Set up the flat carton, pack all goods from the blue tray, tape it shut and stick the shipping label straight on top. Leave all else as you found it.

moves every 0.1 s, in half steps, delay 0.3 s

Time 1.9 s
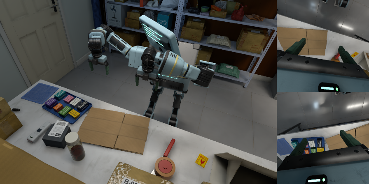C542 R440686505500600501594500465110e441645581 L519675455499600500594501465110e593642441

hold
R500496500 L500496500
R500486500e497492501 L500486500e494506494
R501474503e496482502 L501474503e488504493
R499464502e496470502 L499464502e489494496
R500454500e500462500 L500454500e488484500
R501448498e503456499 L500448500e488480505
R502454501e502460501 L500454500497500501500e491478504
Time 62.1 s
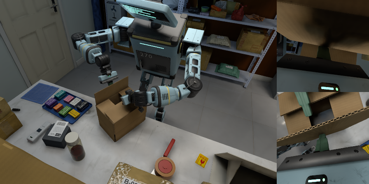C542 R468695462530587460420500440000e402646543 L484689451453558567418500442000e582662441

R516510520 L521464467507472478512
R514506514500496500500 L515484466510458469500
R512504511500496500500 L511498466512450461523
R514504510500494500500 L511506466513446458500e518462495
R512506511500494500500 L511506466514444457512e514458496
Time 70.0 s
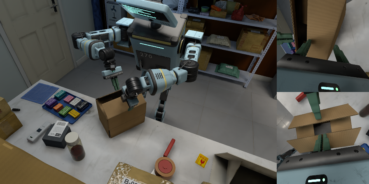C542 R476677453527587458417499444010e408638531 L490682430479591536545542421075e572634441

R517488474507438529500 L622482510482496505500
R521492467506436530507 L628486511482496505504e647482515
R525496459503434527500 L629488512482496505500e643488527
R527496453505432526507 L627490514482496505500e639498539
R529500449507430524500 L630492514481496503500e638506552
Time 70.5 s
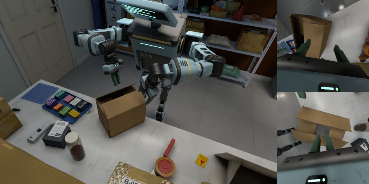C542 R478667449523594474453487413023e414630522 L517671431475594522547531417082e601624439

R531498446504430521508 L629488512481496503505
R529502447503432519500 L629490512481494503500
R526498449502430518507 L628488511482494505500
R525500454504430517500 L629488512482496505500
R523502458504430517507 L629488512481496503504
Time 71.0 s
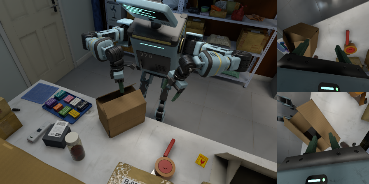C542 R485667436514599491517488402038e432626505 L551668434470595502549518415087e639624451

R518502466503428515500 L629488512481496503500
R511502473503432512503 L623490511482496502500
R505504482501446509500 L596492510485496503500
R503502491501464504500 L564494505491496501500
R499502496499482503500 L530496502496498501500
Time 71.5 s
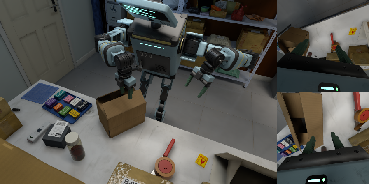C542 R492667425502600500578498437055e457624493 L589664437465592482553503415091e671639484

L509500499
hold
R500500500500500500500
hold
hold
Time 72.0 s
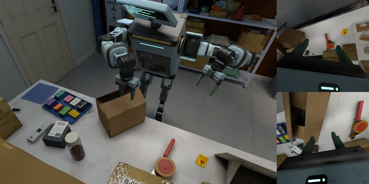C542 R492667423500600500587500451055e459624492 L598664438464590477554500416091e675644493

B500502500
B501506500
B502511500
B503515500
B503519500
B504523501
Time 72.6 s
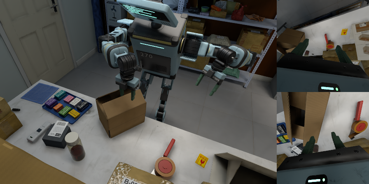C542 R493667423500600500587500451055e460624491 L599663437465591477554500416091e676644492

B504527501
B505530500
B506532500
B506534500
B506536501
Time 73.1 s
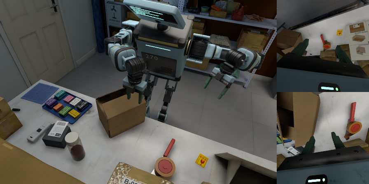C542 R504667416500600500587500451055e470624485 L609664431465591477555500416091e685644487

B506538501
B506538501
B506538500
B507538500
B507537500
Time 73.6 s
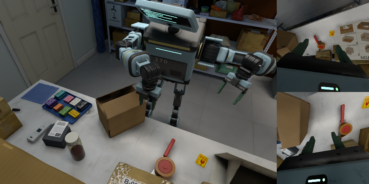C542 R520667405500600500587500452055e486624475 L626664420465591477555500416091e701644476

B506536501
B505534501
B505531501
B505528500
B505525500
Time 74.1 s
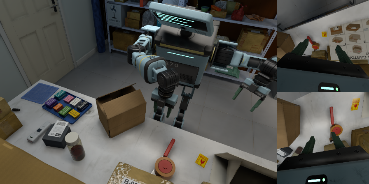C542 R539667393500600500588500452055e506624462 L645664408464591477555500416091e722644464

B504522500
B503518500
B502514500
B501510500
hold
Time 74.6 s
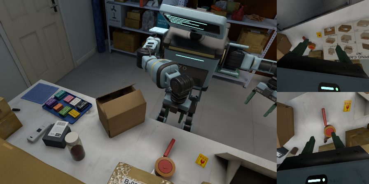C542 R549667386500600500588501452055e515624455 L655664401464591477555500416091e731644457

hold
hold
hold
hold
hold
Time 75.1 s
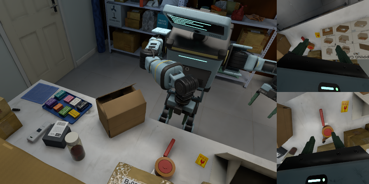C542 R552667385500600500588500452055e519624453 L658664400464591477555500416091e735644455

R499552498
R499604498500502500500
R496630498
R498622497
R500624500500502500500
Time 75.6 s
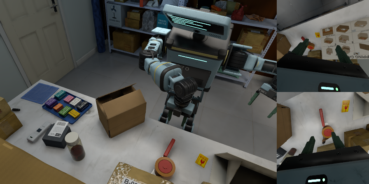C542 R552674385500600500588501452055e518626453 L658664400464590477555500416091e735644455

R500622500
R499622498
R498622497
R501610497499502498500
R499594498
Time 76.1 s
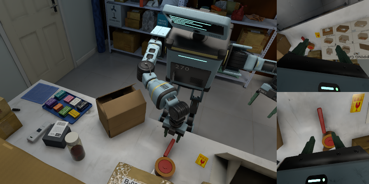C542 R552708384500600501587501450055e516644452 L658664400465591477555500416091e735644455

R499576498
R500564500
R500556500
R500552500498500501460
R500532500498500501460
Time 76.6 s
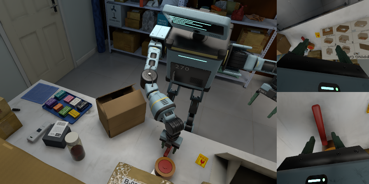C542 R552734384500600500586500449055e522659453 L658664400465591477555500416091e735644455

R500512500500500500460
R500500500500500500468
hold
hold
hold
